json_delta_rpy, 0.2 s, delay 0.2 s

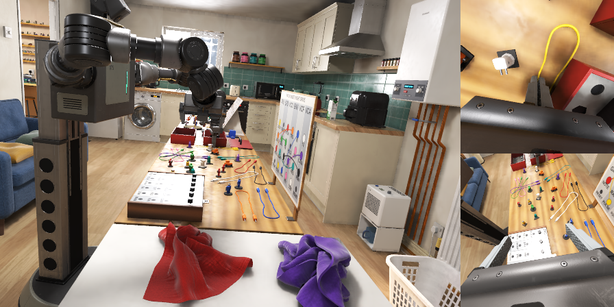R 538 -265 1071, -14 78 -62, 98 18 0, 110. L 470 548 819, 0 0 -100, -28 96 0, 3. Base. Camera 716 -1257 1215, -8 97 -23, 99 10 10

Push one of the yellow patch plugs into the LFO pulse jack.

{"right": {"position": {"x": -0.4, "y": 35.8, "z": -18.0}, "rotation": {"roll": -0.1, "pitch": 0.0, "yaw": 0.1}, "grip": 0.95}, "left": {"position": {"x": 10.1, "y": 4.1, "z": 18.9}, "rotation": {"roll": 1.5, "pitch": -1.8, "yaw": -1.7}, "grip": 0.00}}
